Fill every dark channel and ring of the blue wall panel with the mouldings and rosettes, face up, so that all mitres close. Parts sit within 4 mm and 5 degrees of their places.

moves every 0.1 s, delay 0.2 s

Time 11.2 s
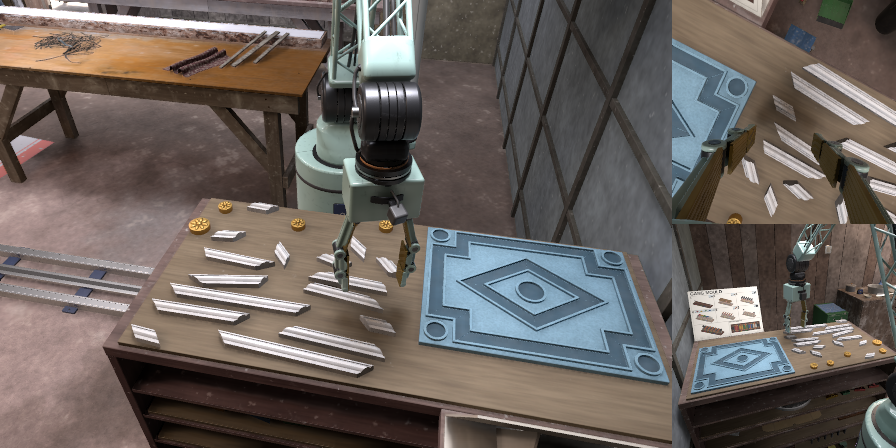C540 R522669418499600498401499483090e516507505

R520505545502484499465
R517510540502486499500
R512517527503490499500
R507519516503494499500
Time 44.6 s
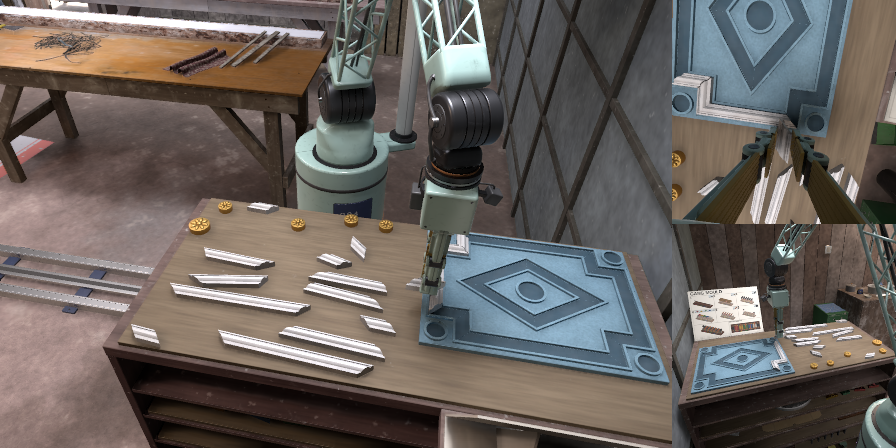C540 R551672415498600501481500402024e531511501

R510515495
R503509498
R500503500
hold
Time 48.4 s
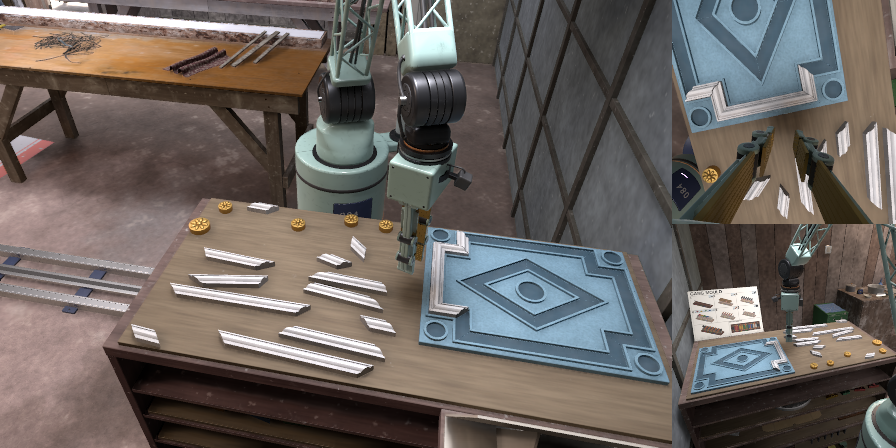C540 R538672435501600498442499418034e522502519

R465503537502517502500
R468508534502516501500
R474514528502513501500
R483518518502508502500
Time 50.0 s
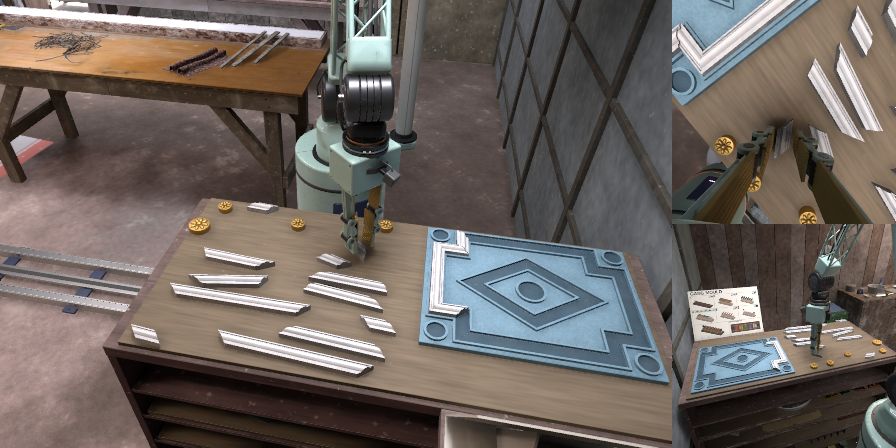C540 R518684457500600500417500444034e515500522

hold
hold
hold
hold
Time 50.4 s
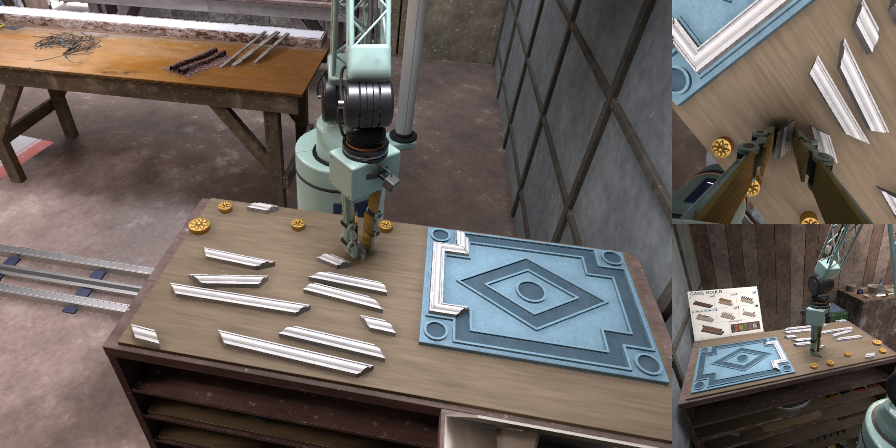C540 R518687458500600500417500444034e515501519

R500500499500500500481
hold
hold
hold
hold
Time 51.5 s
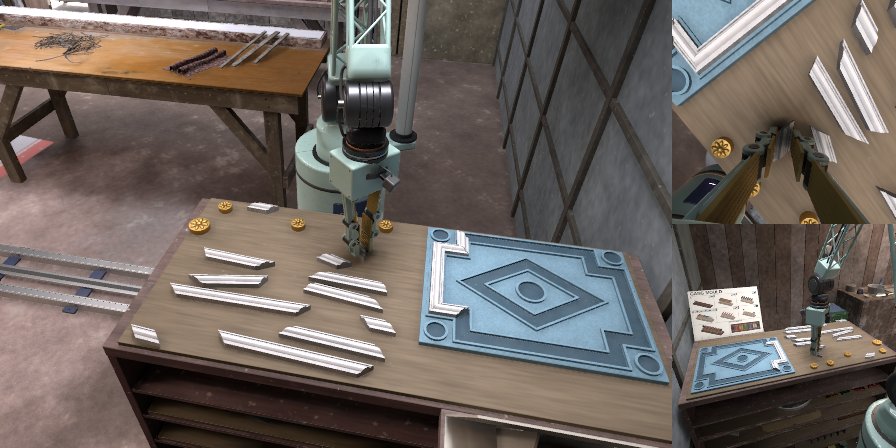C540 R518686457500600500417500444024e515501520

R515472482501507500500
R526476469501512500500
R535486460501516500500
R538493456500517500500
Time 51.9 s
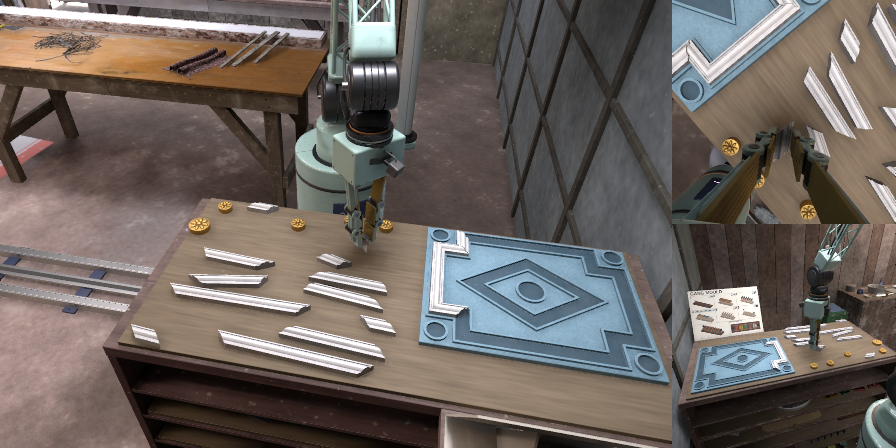C540 R520676455500600499415500448024e515499528

R539499454499518499500
R539501455499518498500
R539501455498518498500
R539501454498518498500
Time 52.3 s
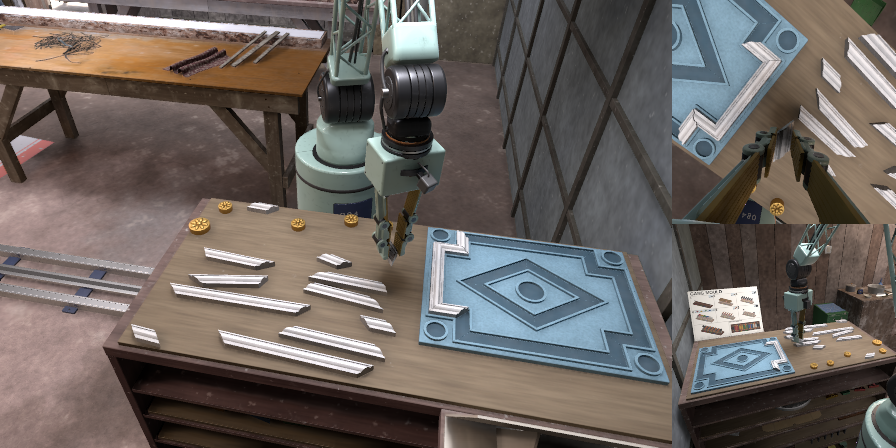C540 R535672437498600501405499470024e522502517

R539501454498519498500
R539503455498518499500
R537504457498517499500
R533507461498515499500
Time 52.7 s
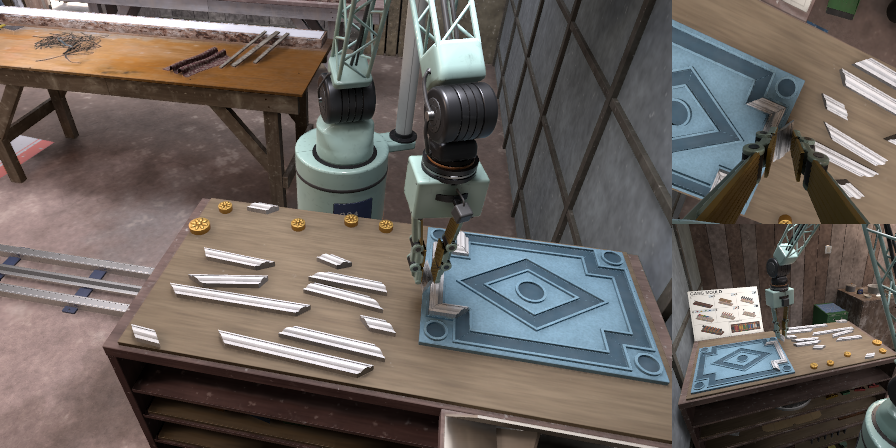C540 R552672416499600502400499499024e532511500

R524513471498512498500
R516517482498507498500
R508514492
R503509497498501499500
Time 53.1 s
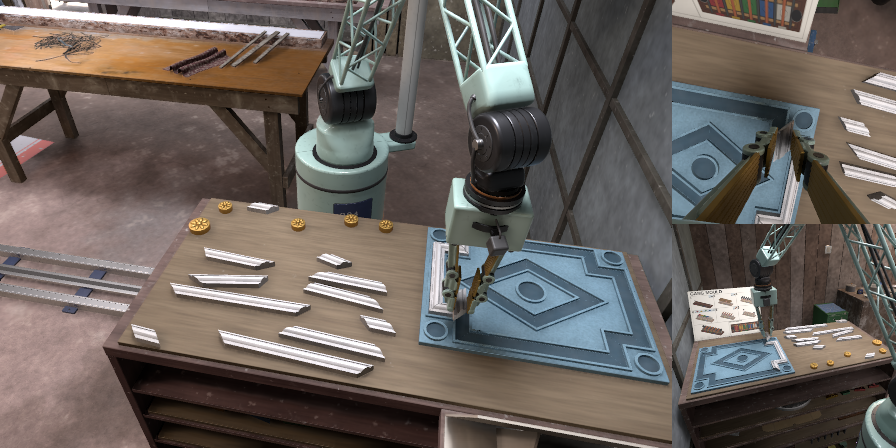C540 R563674403499600502401498517024e537517491

hold
hold
hold
hold
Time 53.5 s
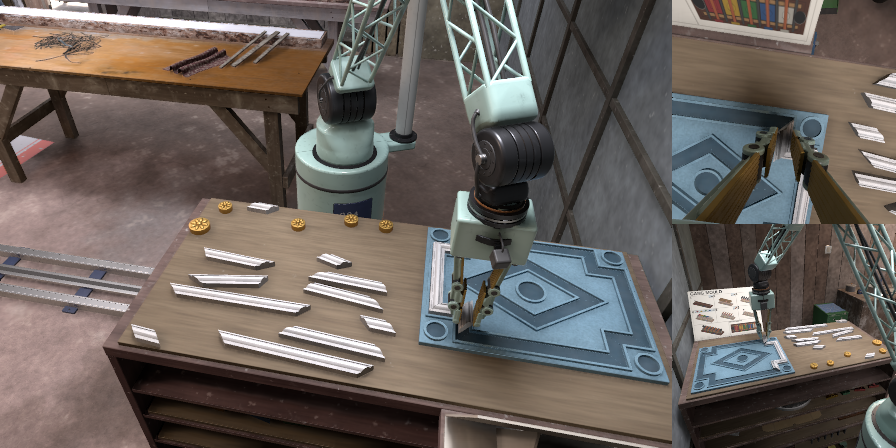C540 R565678401500600500402500520024e538519489

R500503500
R500505500
R500507501
R499506501
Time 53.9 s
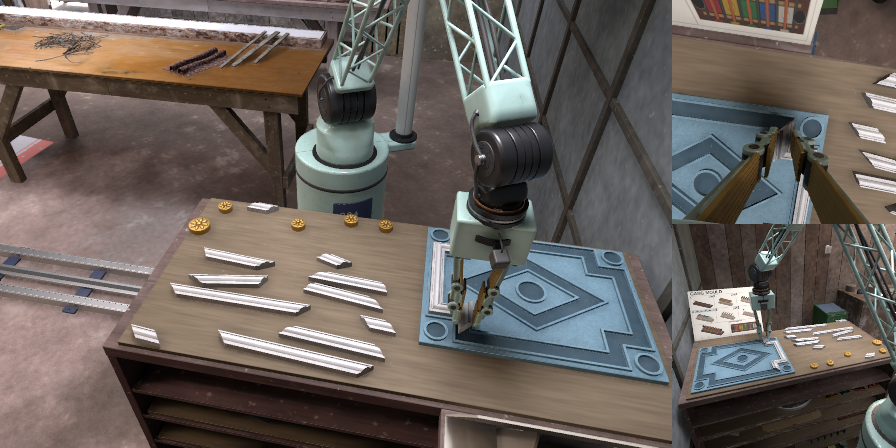C540 R565679401500600500402500520024e538519488

R499505501
R499505500
R500506500
R500506500
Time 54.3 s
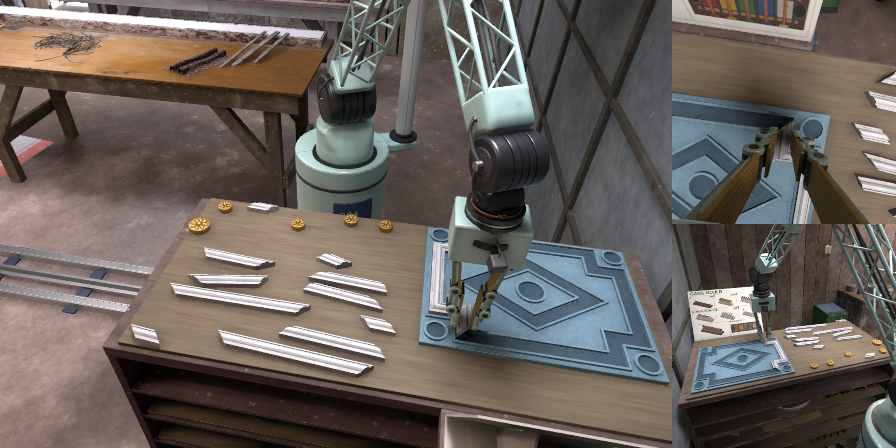C540 R565681401500600500402500520024e539520487

R500505501
R500503501
R500502500
hold
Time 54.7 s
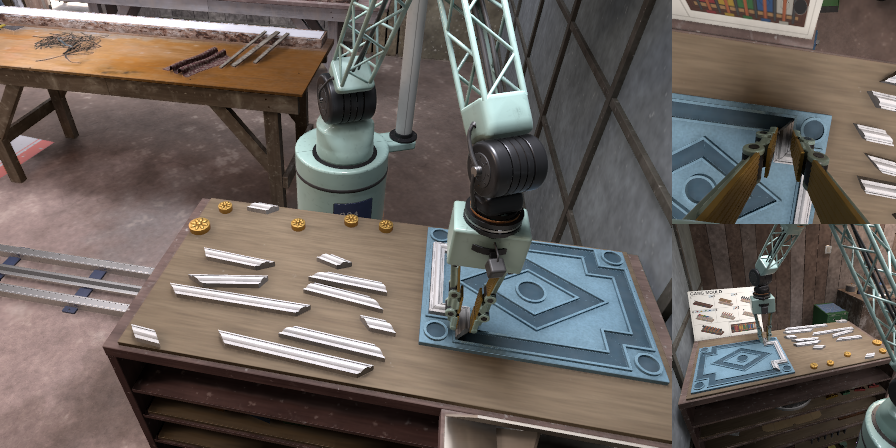C540 R565684401500600500402500520024e539521486

hold
R500501500500500500510
hold
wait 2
R500498500
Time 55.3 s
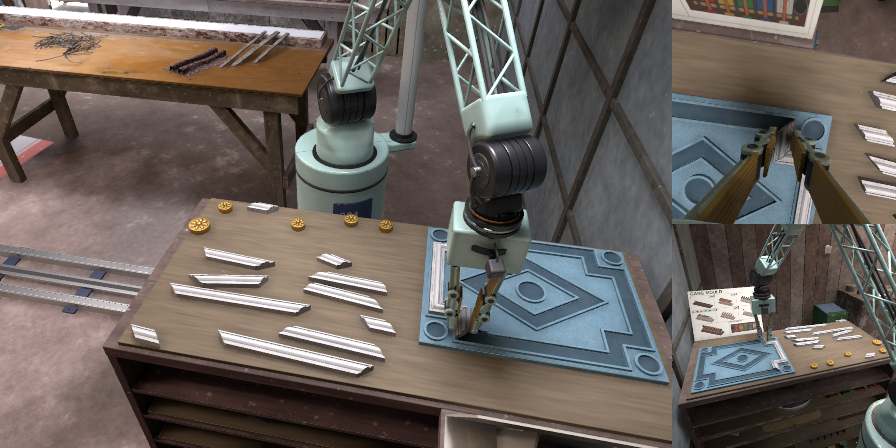C540 R565684401500600500402500520033e539521486

R500494500
R499487501500501500500
R495479501500502500500
R485475502500506500500
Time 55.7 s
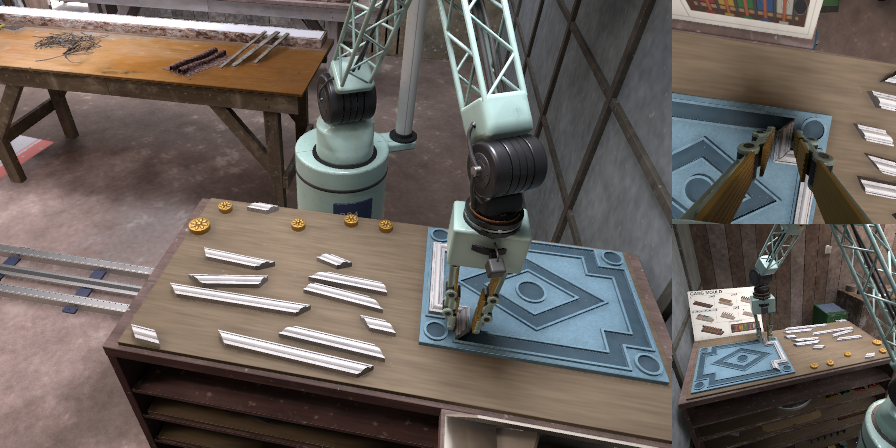C540 R565682401500600500402500520034e539520487

R467477504500513500500
R453485507501519500500
R444492509501522500500
R443498509501523500500
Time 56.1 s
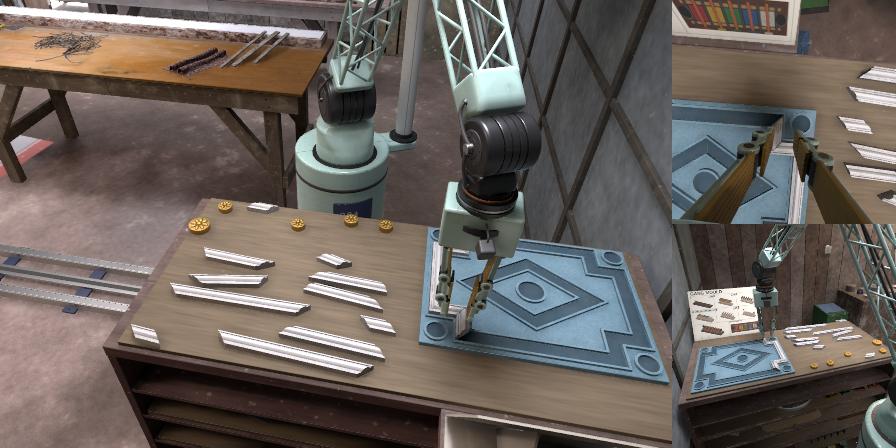C540 R558674402500600499404500529034e534516492

R441500509500524501500
R441501508500524502500
R441500509501523502500
R441500509501523502500
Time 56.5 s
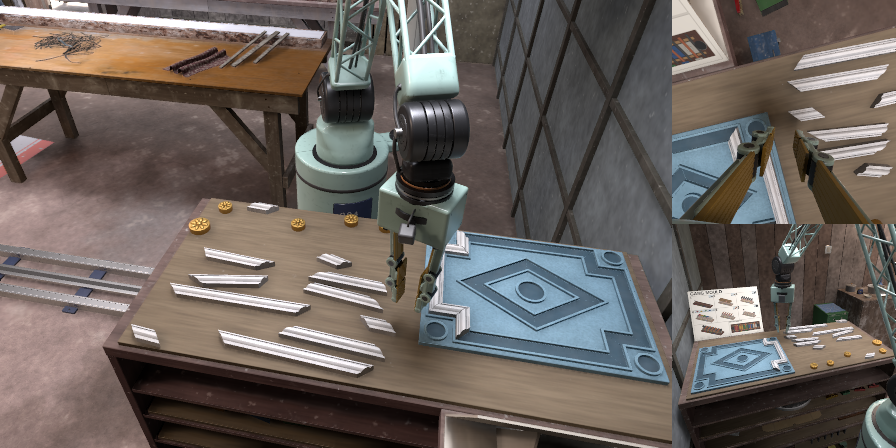C540 R535672406502600499419502558034e522512497

R441501509501524502500
R442501509501524502500
R441500509501523502500
R441500509501523502500
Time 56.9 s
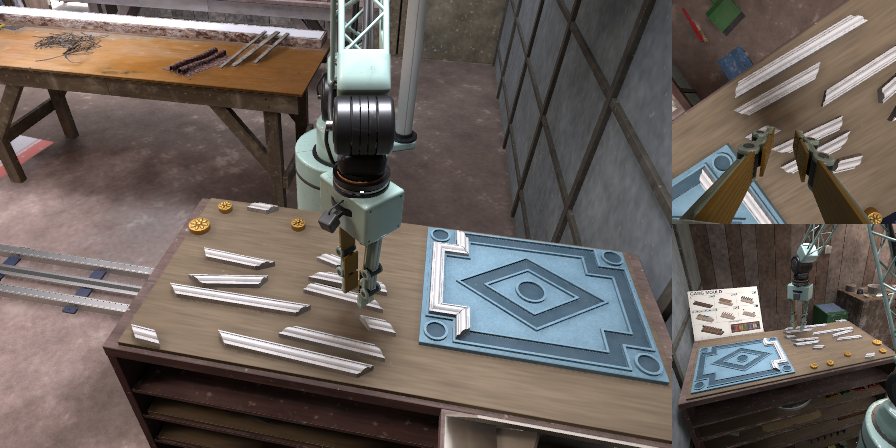C540 R511672410502600500443501582034e511510500

R441500509500524502500
R441500509500524502500
R442500509501523503500
R443501508501523503500
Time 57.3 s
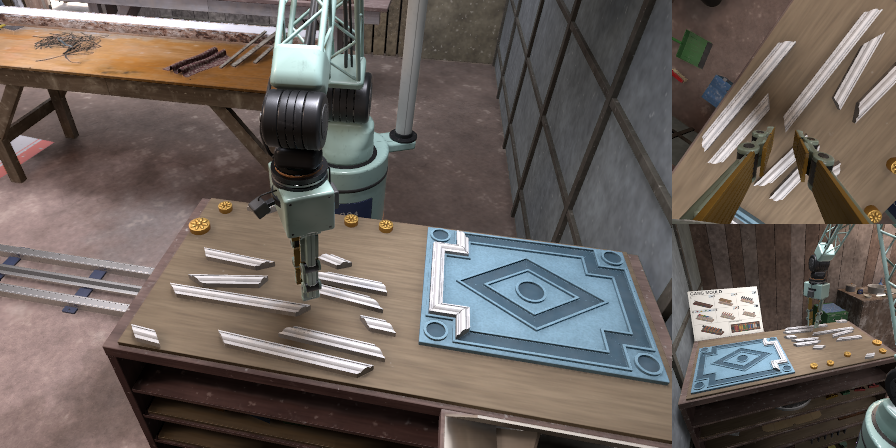C540 R484672415502600499478501598034e497509503

R446503508501522502500
R453506507501519502500
R466511505501513502500
R479513503500508503500
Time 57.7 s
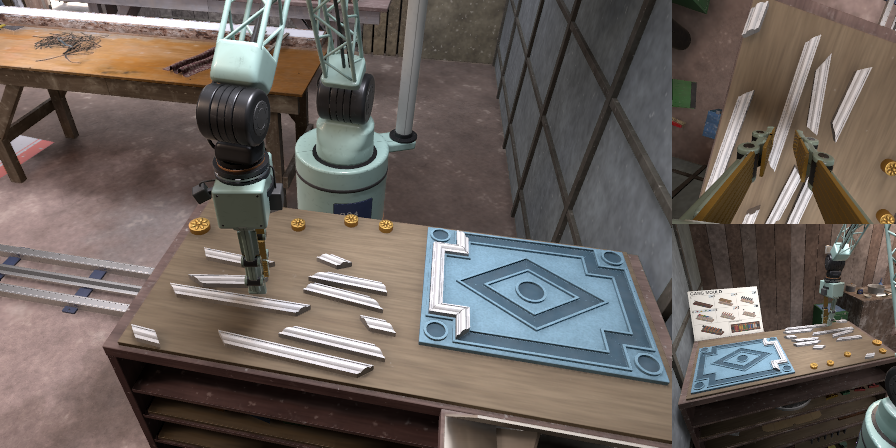C540 R464672418502600500506500600034e489510503

R490511501
R497506500500501502500
hold
hold
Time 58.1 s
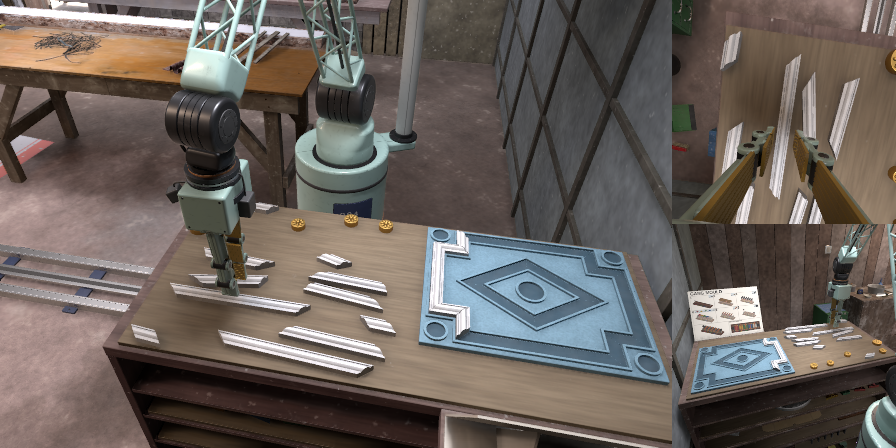C540 R453677420501600500520500598034e484512501

hold
hold
R500508500
R501517499
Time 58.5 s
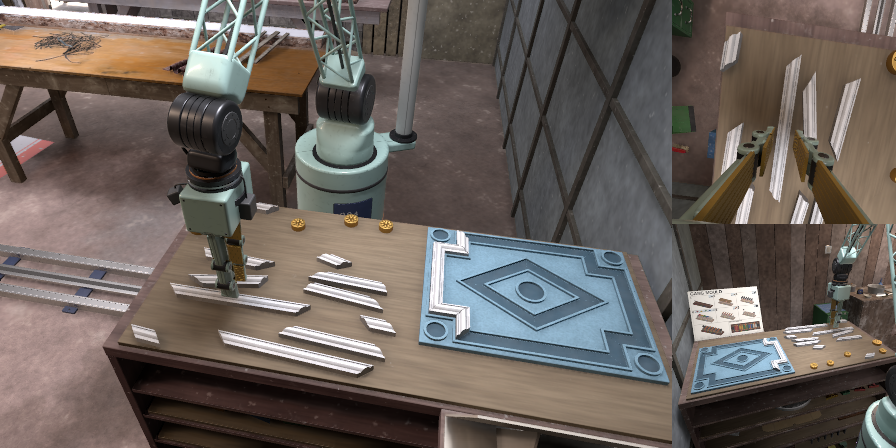C540 R453677420500600500520500598034e484512501

R501522499
R500519500
R500513501
R500508500
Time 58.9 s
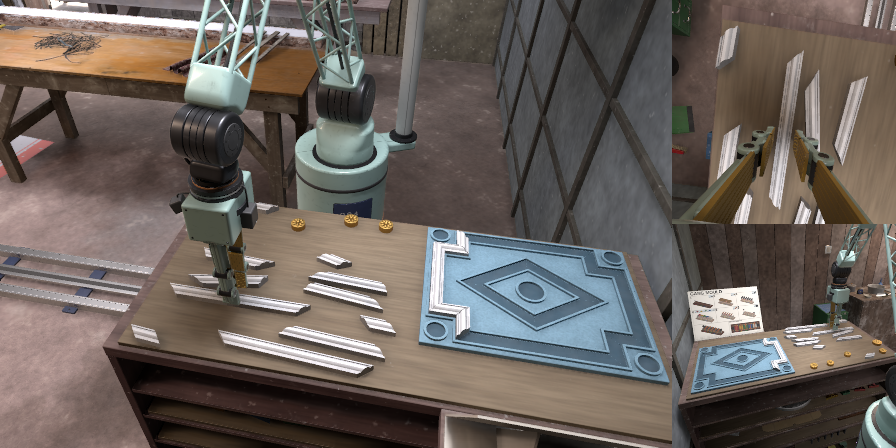C540 R454683420500600500520500598034e483514497

R500503500
hold
hold
hold
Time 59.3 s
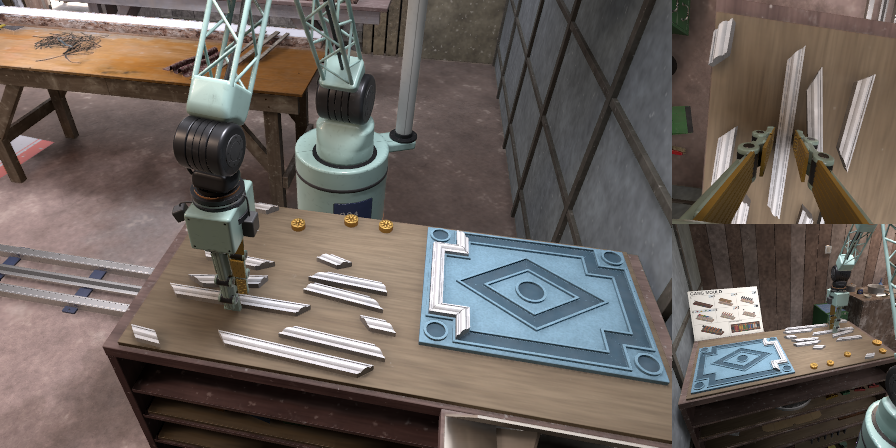C540 R454687420500600500520500598034e482516495

R500501500500500500481
hold
hold
hold
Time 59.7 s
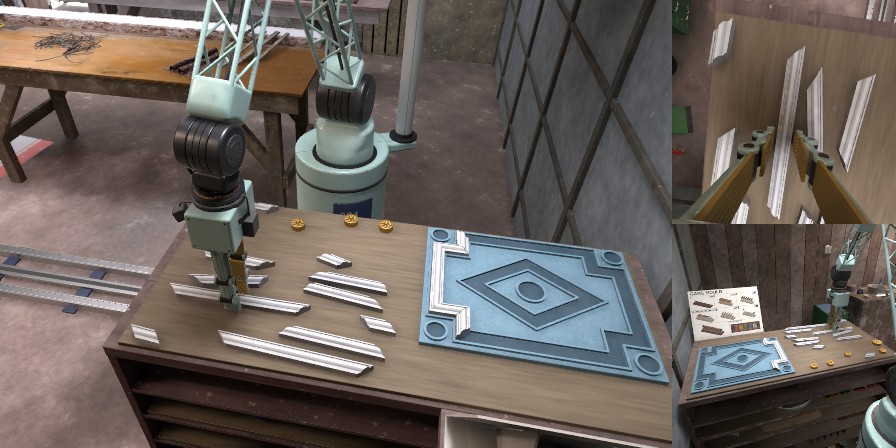C540 R454687420500600500520500598032e482516495

R500499500
R500495500
R501489500
R503480500500498500500
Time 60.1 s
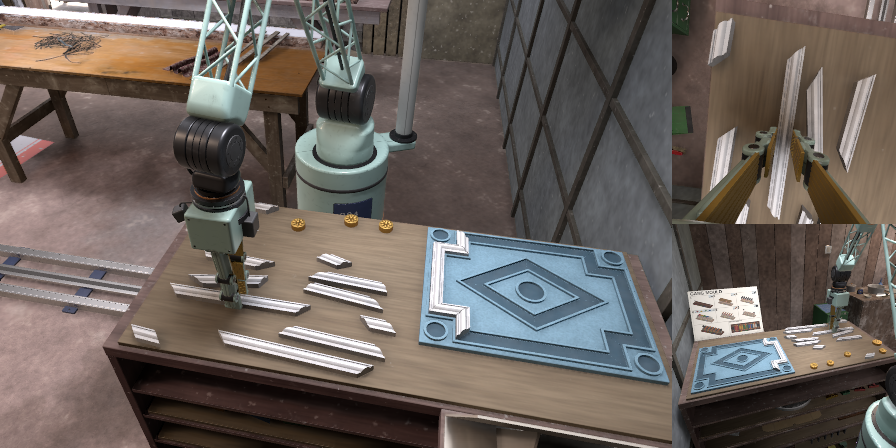C540 R454687420500600500520500598024e482516495

R508472498500495500500
R523470495501486500500
R540475492501476500500
R552485489501468500500
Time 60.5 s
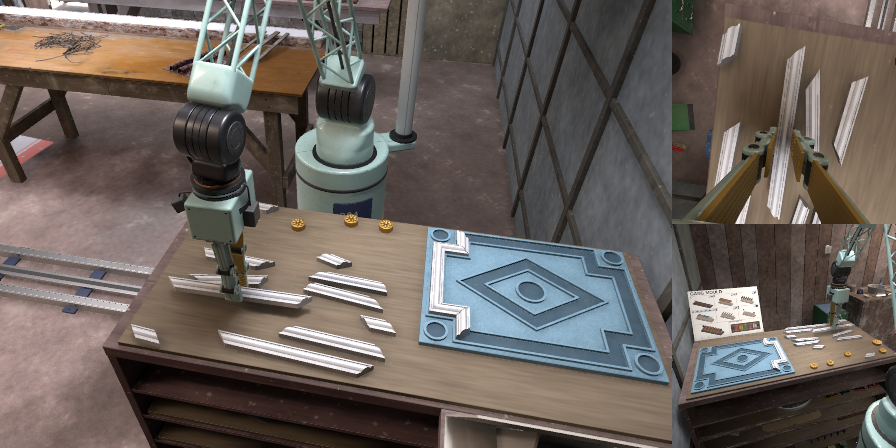C540 R455679420500600500517500599024e484513500

R557493488500465499500
R558499487500464498500
R558499488500464498500
R558500488500464498500
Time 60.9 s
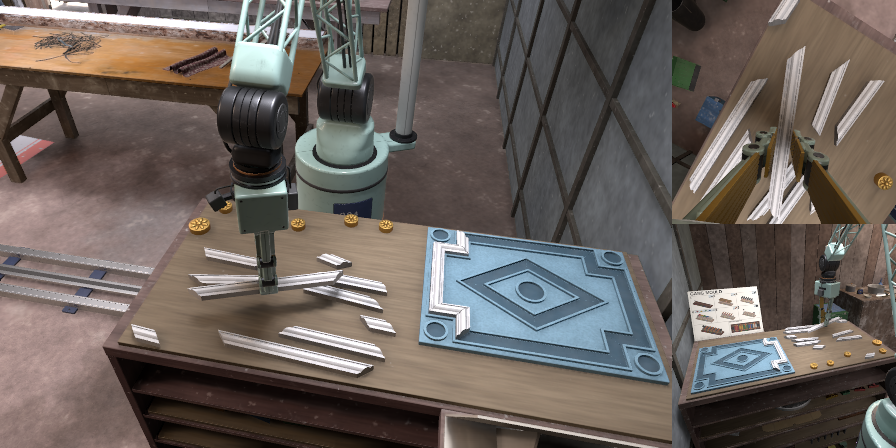C540 R474672415498600501476499597024e495510502

R559500488500464498500
R559501488500464497500
R559501488500464497500
R558501488500465497500
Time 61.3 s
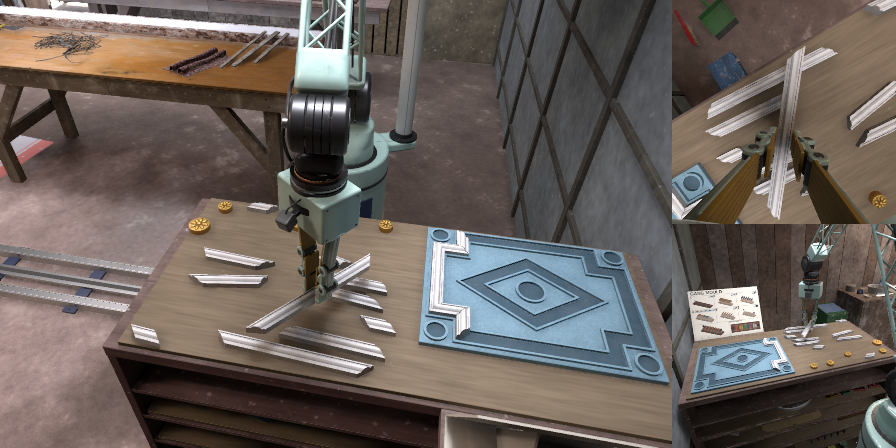C540 R501672410498600501426498567024e509511498

R558500488500465498500
R558500488500464498500
R559501488500464498500
R558501488500464498500
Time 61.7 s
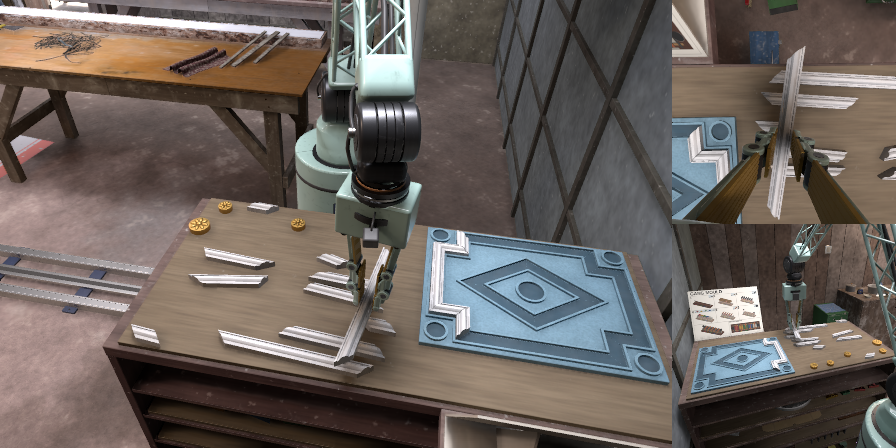C540 R522672405498600501404498529024e517512495

R558501488500464498500
R558500488500464497500
R559500488500464497500
R558501488499464498500
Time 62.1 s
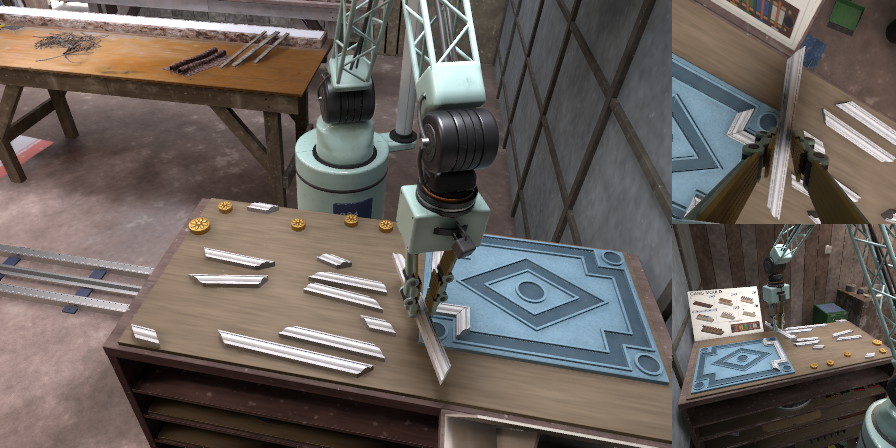C540 R546672400498600501403498477024e529516491

R558501488499464498500
R558501488500465498500
R558501488500465498500
R554503488500467498500
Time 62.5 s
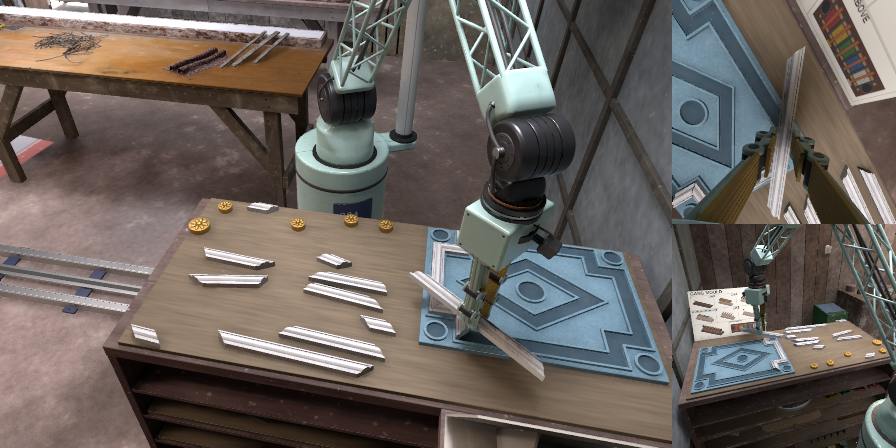C540 R573672394498600501432499427024e544522486

R549506489499470498500
R536512492499477498500
R523516495499486498500
R510514497499493498500
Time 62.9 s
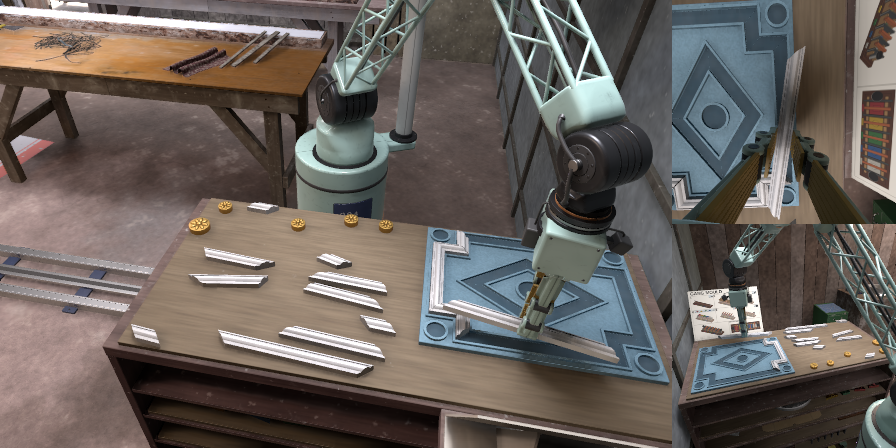C540 R592673390498600501467500406024e553527482

R502508499
hold
R499501499
hold
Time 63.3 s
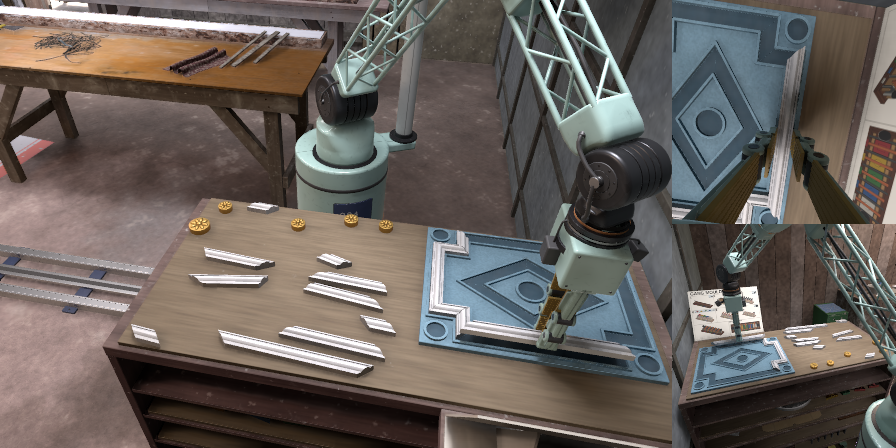C540 R598678389499600500481500402024e557530479

hold
hold
hold
R500502500
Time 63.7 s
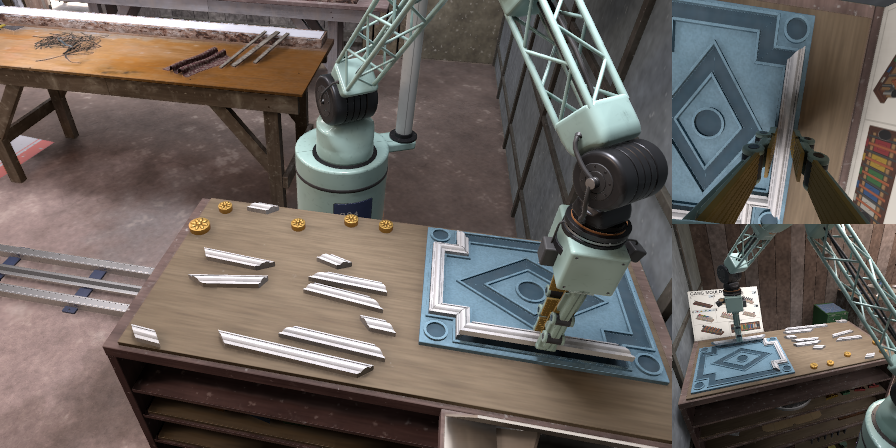C540 R598678389500600500480500402024e556530479

R500504500
R500506500
R500506501
R499506501
R499505501
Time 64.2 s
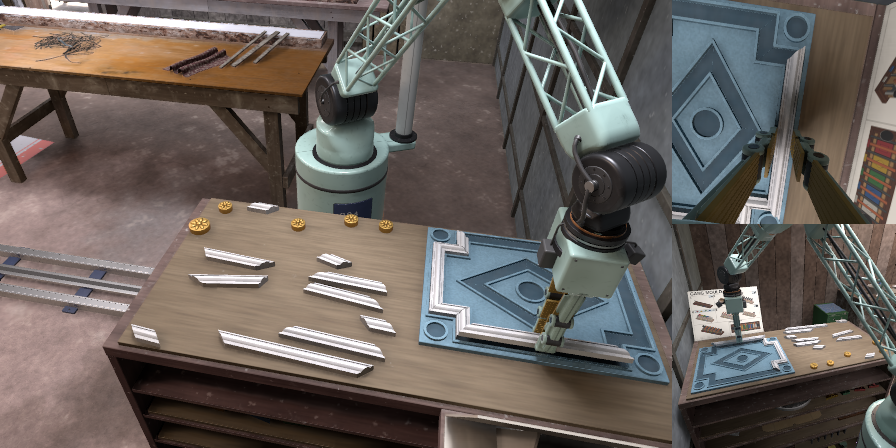C540 R598680389500600500480500402024e557531478

R500505501
R500505501
R500506500
hold
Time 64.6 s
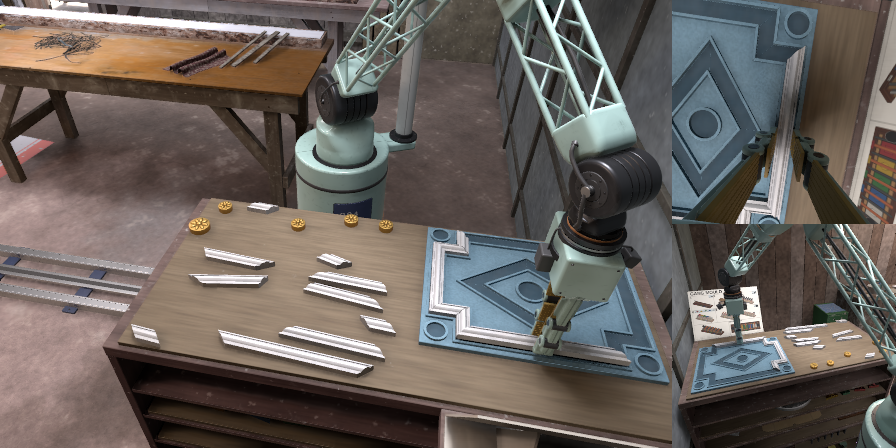C540 R598683389500600500480500402024e557532478

R500501500
hold
hold
R500500500500500500510
R500500500500500500509
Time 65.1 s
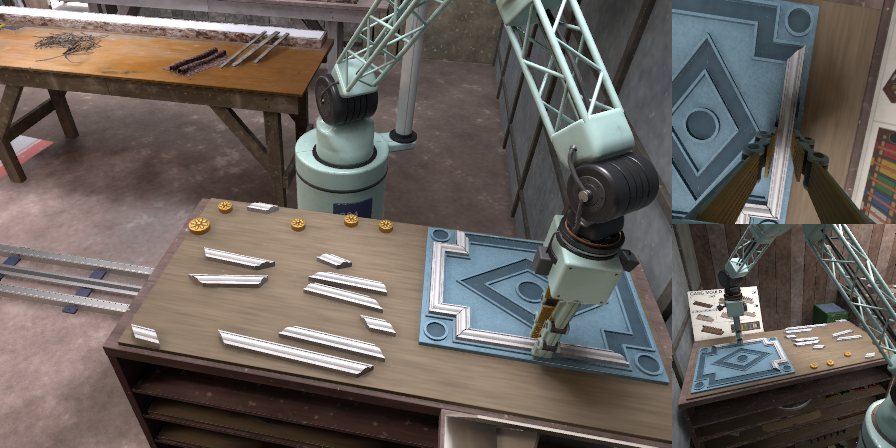C540 R598684389500600500480500402024e557532477

hold
hold
hold
R500497500
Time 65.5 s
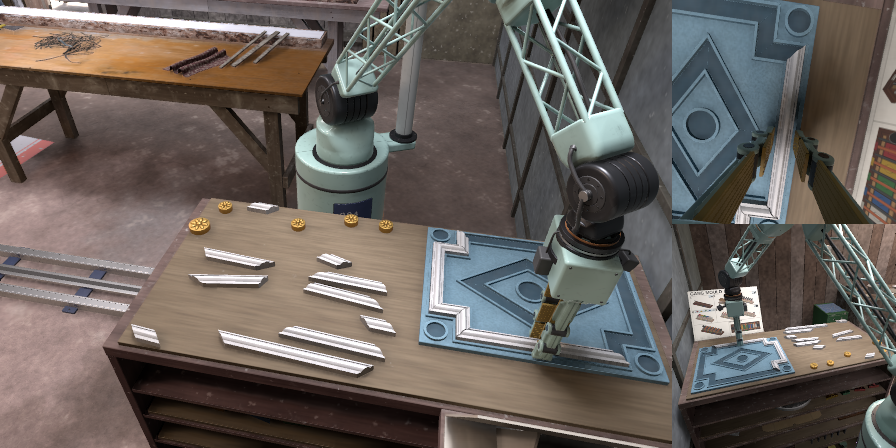C540 R598684389500600500480500402034e557532477

R500493500
R498484501
R494477504
R482475511500502500500
R468479519500503500500
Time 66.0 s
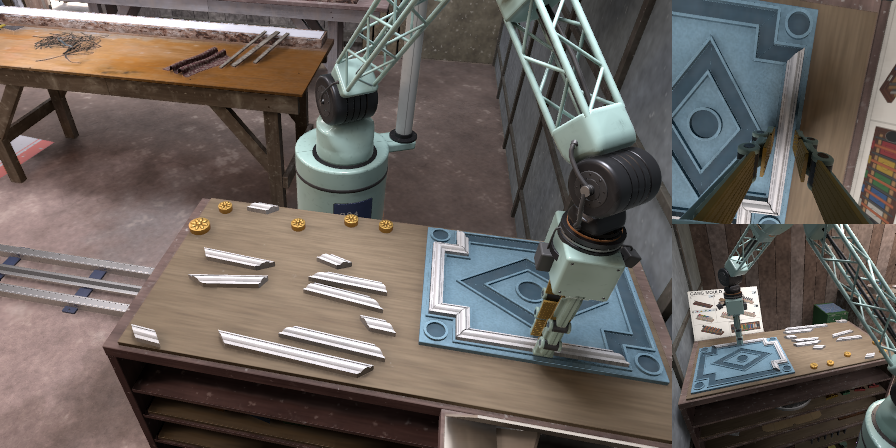C540 R598681389500600500480500402033e557531479

R458487525501504500500
R455494527501504500500
R454499528501505501500
R453499529501505501500
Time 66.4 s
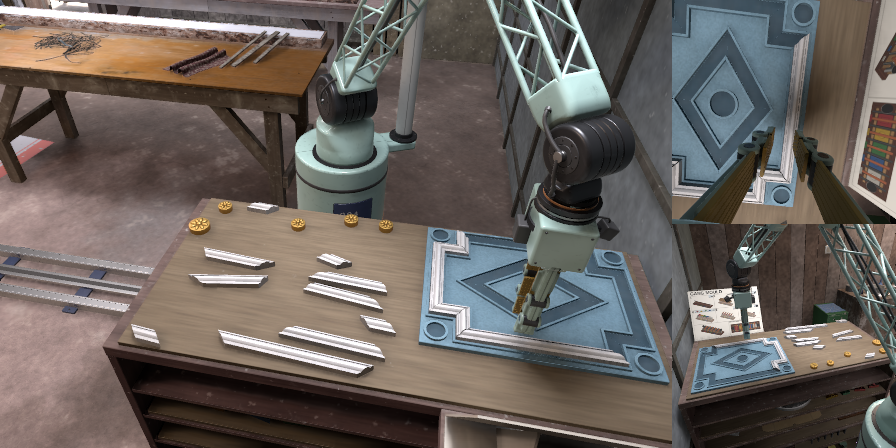C540 R586672396500600499477499403033e548522487

R453500528501505501500
R453500528502504501500
R453500529502504501500
R453500528501504502500
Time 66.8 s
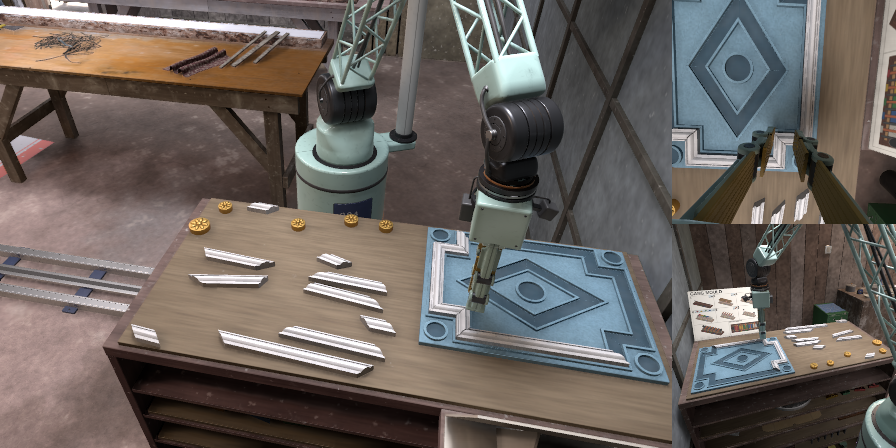C540 R567672408501600499470499405033e538514497

R453500528501505502500
R453500528501505502500
R453500528502504502500
R453500529501504502500
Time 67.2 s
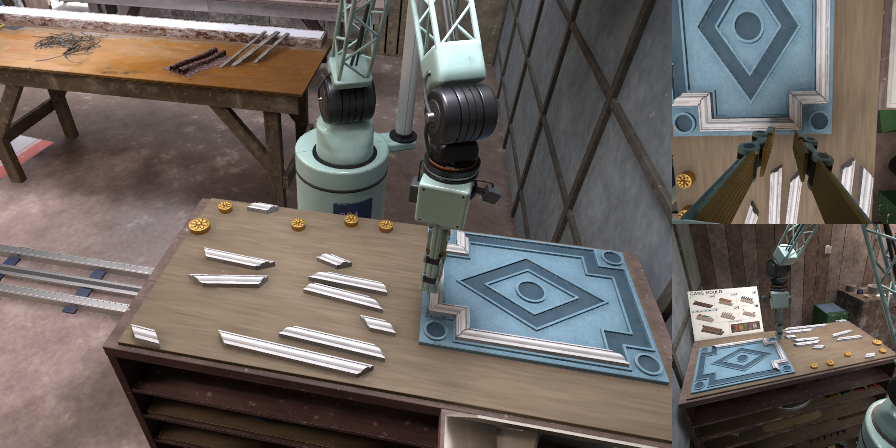C540 R548672420501600499464499407033e528508506

R453500528501504502500
R453500529501504502500
R453500528502505502500
R453501529502505502500
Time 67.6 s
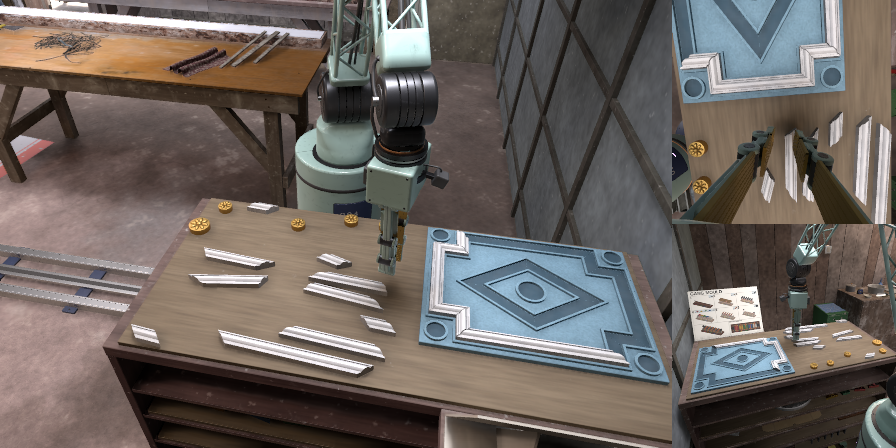C540 R529672432501600499459499409033e519503515

R456505526501504502500
R460511523501503502500
R471516516501503502500
R483520509
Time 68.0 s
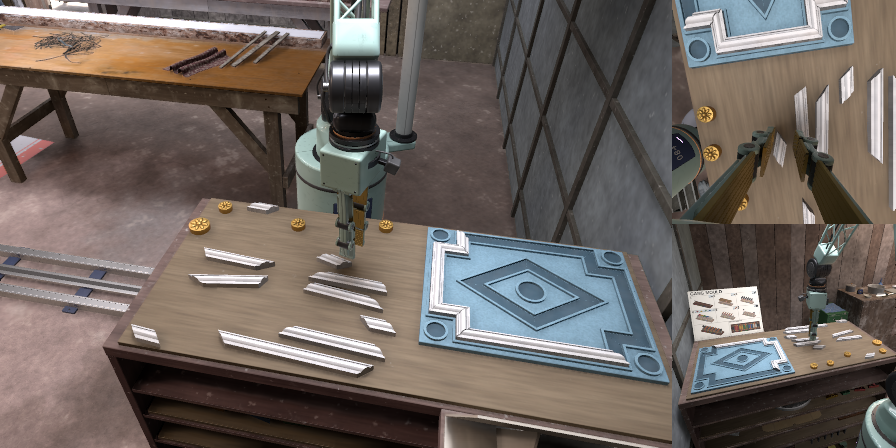C540 R510673444502600499453500412033e511500523

R494516504
R498511501
hold
R500501499
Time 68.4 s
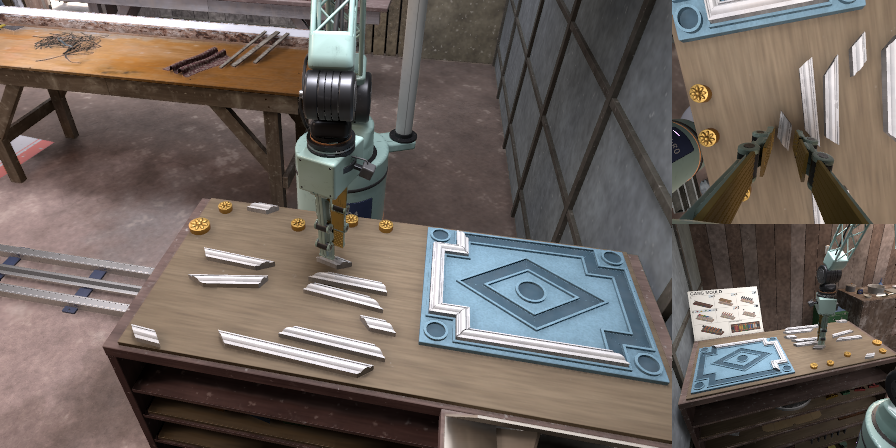C540 R502680449501600500451500413033e507501520

hold
hold
hold
hold
